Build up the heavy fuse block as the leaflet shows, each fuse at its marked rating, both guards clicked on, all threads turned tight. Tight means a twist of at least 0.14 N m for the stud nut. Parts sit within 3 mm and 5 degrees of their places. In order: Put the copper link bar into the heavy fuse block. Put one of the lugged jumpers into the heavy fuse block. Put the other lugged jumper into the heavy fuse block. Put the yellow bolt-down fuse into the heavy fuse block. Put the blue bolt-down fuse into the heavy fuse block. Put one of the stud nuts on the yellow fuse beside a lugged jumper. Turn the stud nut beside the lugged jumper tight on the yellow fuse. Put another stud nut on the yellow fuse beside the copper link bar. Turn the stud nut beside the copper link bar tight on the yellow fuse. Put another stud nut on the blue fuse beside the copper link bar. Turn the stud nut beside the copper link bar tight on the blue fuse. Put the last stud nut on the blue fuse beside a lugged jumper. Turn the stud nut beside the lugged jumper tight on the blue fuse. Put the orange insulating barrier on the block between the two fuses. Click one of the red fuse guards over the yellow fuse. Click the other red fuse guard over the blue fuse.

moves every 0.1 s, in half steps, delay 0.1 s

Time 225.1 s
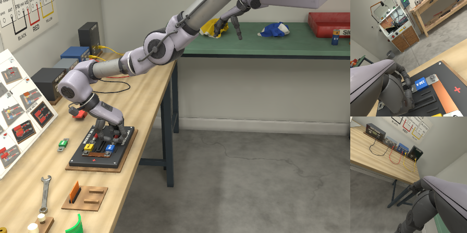C527 R555632700500600500414500550096t515488623i526605624m505606625r484606622l460602603e650567658 L444669534500600500400500498001t515466608i522443610m505456568r488459561l473461555e489586523

L500500500t501498499i500502499m500499500r500501500
L500496500t500501500i500499500m500500501r500500501l500500501
L500496500500496500500m500500501r500500501
L500498500500484500500t500501500i500498500
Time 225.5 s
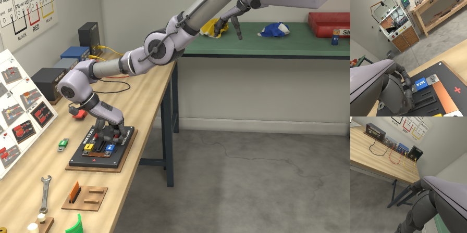C527 R555632700500600500414500550096t515488623i526605624m505606625r484606622l460602603e650567658 L444669534500600500400500498001t515466608i522443609m505456569r489459561l473461555e489587523

L497500500500444500500t500502500i500497500m500500502r500500502l500500502
L496502499500402500500i500497500m500500503r500501503l500501503
L496500496500380500500m500500504r500501503
L499500499501378499500m500500503r500501503l500501502
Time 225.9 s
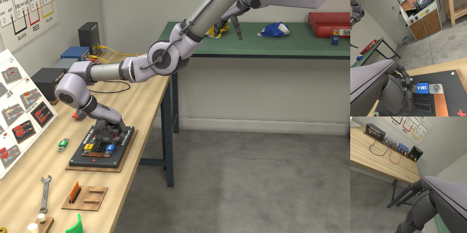C527 R554632700500600500414500550096t515488623i526605624m505606625r484606622l460602603e650566658 L444669534499600499412499452004t515468608i522440610m505456571r489460563l473462558e492591515

L499500499503374500500t501500501m500500502
L497500497503376500500
L497500497503376500500m500500501
L499500499503374500500
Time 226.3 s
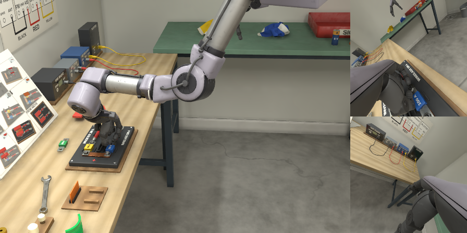C527 R555632700500600500414500550096t515488623i526605624m505606625r484606622l460602603e650566658 L443669534501600499480499402005t516468609i522439610m505456574r489460566l473463559e508601493

L499500499503374503500
L500500497501374504500
L501498499500376503500
L501498499500378503500
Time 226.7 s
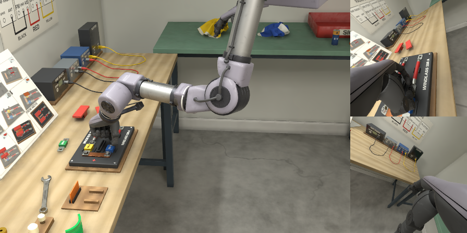C527 R555632700500600500414500550096t515488623i526605624m505606625r484606622l460602603e650566658 L443669533501600499563499422005t516468609i522439610m505456574r489460566l473463559e529608485

L501498499500374503500
L503500497500376503500
L503498500497376503500
L501498501496378501500
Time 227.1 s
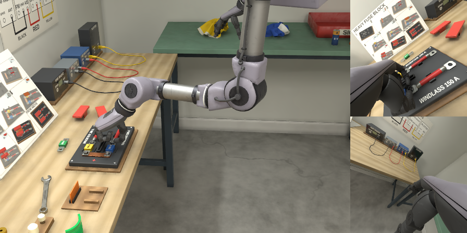C527 R555632700500600500414500550096t515488623i526605624m505606625r484606622l460602603e650567658 L444669532501600501600499499005t516468609i522439610m505456574r489460566l473463559e542611500

L501500501496374501500
L501500501497376503500
L503498503499376501500
L503498503497378500500
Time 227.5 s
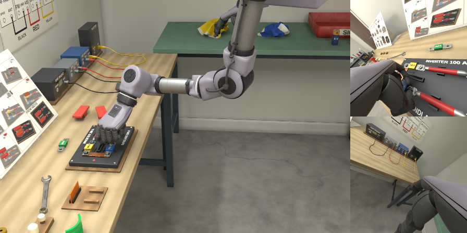C527 R555632700500600500414500550096t515488623i526605624m505606625r484606622l460602603e650567658 L444669532500600501564499576005t516468609i522439610m505456574r489460566l473463559e537610517

L501498504497376497500
L500498503497374497500
L500500503499376499500
L503502503499386499500
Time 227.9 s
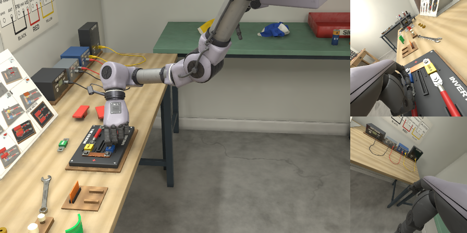C527 R555632700500600500414500550096t515488623i526605624m505606625r484606622l460602603e650567658 L445669533499600501482499598005t516468609i522440609m505456574r489460566l473463559e516602529

L503500500497424497500
L503500500i500499501
hold
L501500501501500499500
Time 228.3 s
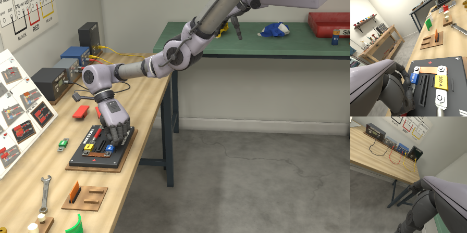C527 R555632700500600500414500550096t515488623i526605624m505606625r484606622l460602603e650567658 L445669533500600499441500581005t516468609i522440609m505456574r489460566l473463559e502593532

hold
hold
L500502500500502500500t500498499i500501500
L500502500500506500500t500495500i500505500
L500502500500512500500
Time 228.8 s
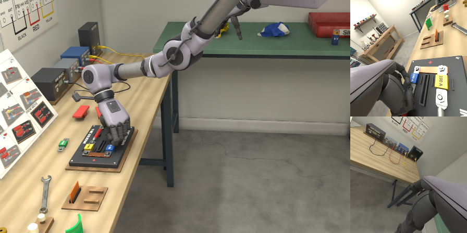C527 R555632700500600500414500550096t515488623i526605624m505606625r484606622l460602603e650567658 L445669534500600500442500581004t516467609i522440609m505456574r489460566l473463559e502593532

L501502499500524500500t500501500i500505500
L500504497501560501500t500499499i500502499
L500504497501598501500t501496497i500504497m500500498r500500499l500500499
L501504499500618500500i500503498m500500497r500499498l500500498
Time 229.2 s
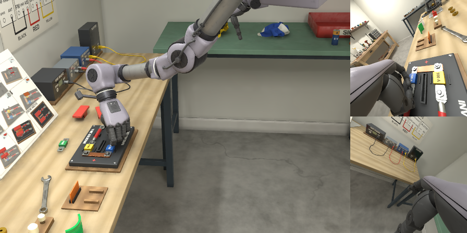C527 R554632700500600500414500550096t515488623i526605624m505606625r484606622l460602603e650567658 L444669533500600500460500591002t516467609i522444610m505456574r489460566l473463559e507597531

L500504497500622500500m500500497r500500497
L500502497500624500500t500494498i499505498m500500497r500500497l500499498
L499502496499624501500m500500497r500500497l500499498
L499502496499622501500
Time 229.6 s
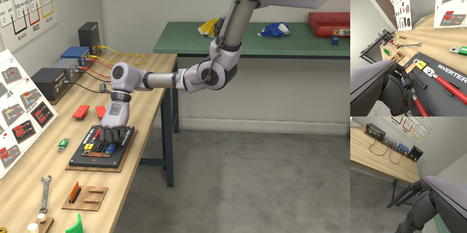C527 R555632700500600500414500550096t515488623i526605624m505606625r484606622l460602603e650567658 L444669533501600501542499591001t515466608i522443609m505456571r489460563l473462557e528607524

L497502497500622503500t502492497i500506497m500500498r500499498l500500498
L497502497501626501500
L497502497501624501500
L496502499501620501500t502491497i500507497m500500498r500499499l500499499
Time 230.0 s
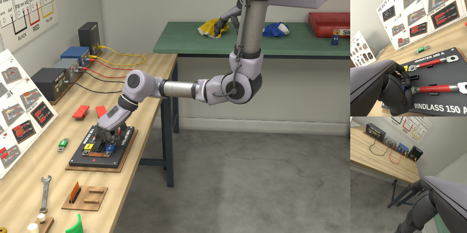C527 R555632700500600500414500550096t515488623i526605624m505606625r484606622l460602603e650566658 L444669533501600500597499525001t515466608i522443609m505456568r488459560l473462555e542611509

L496502499501620501500
L494502500501624501500
L496504501501624501500
L496504501503626500500
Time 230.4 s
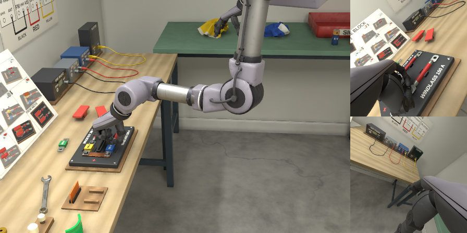C527 R555632700500600500414500550096t515488623i526605624m505606625r484606622l460602603e650566658 L443669533501600499583499444001t515466608i522444609m505456566r488458559l473461554e537610491

L497504503501624499500
L497504503501622499500
L499504504501622499500t501494498i500504498r500500499
L500504503501622499500i500503499m500500501r500501500
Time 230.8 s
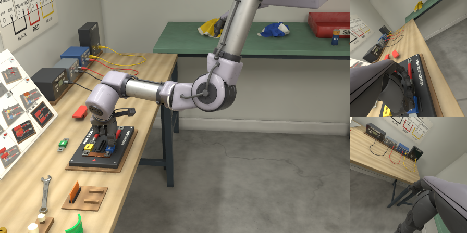C527 R555632700500600500414500550096t515488623i526605624m505606625r484606622l460602603e650567658 L443669534500600499509499400001t516466608i522444609m505456566r488458559l473461554e518605486

L500502503501626499500t500495499m500500502r500501501l500501501
L503502503501624499500
L503502503500624497500
L504502501499624499500
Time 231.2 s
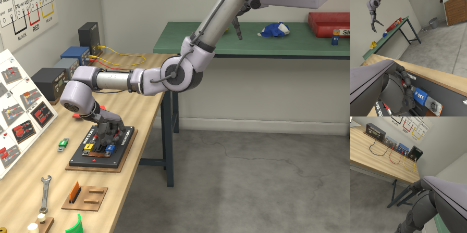C527 R555632700500600500414500550096t515488623i526605624m505606625r484606622l460602603e650567658 L444669534499600500430499429001t516465608i522443609m505456568r488459560l473462554e498597504

L504502501499616499500t500497499i500505498m500500501r500500501l500500501
L504502501499576499500
L503502503499530499500
hold
